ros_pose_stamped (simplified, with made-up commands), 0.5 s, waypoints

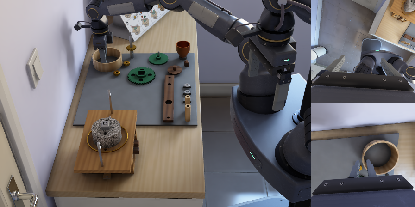R 525 -612 78, 0 0 -100, -29 -96 0, 21. L 268 219 493, 0 0 -100, 0 -100 0, 110. Base. Camera 653 864 1070, -17 -74 -65, -97 25 -4
right_pose: {position: {x: 0.5253, y: -0.6120, z: 0.0782}, orientation: {x: 0.989, y: -0.147, z: -0.002, w: 0.002}}
right_gripper: {position: 0.0207}
left_pose: {position: {x: 0.2675, y: 0.2187, z: 0.4931}, orientation: {x: -1.000, y: 0.000, z: 0.001, w: 0.000}}
left_gripper: {position: 0.1100}
base: {forward: 0.0000, left: 0.0000, turn_left: 0.000}

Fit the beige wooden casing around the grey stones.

right_pose: {position: {x: 0.5241, y: -0.6115, z: 0.0547}, orientation: {x: 0.989, y: -0.147, z: -0.003, w: 0.001}}
left_pose: {position: {x: 0.2677, y: 0.2192, z: 0.4930}, orientation: {x: -1.000, y: 0.000, z: 0.001, w: 0.000}}
base: {forward: -0.0001, left: 0.0000, turn_left: 0.000}
